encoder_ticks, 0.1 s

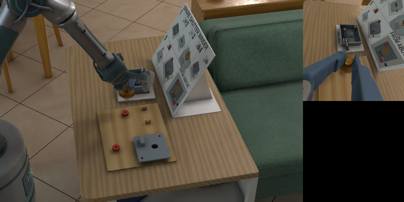R joints -12 29 120 84 32 50, 547 246 136, 26 60 -75, 92 -40 0, 21. Torso joints 244. Base. Camera 442 -1268 1239, 10 78 -61, 99 -13 -2
1911,2379,3413,3005,2417,2621,21,244,0,0,2048

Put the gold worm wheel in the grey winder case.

1853,2412,3331,2949,2418,2707,0,244,0,0,2048
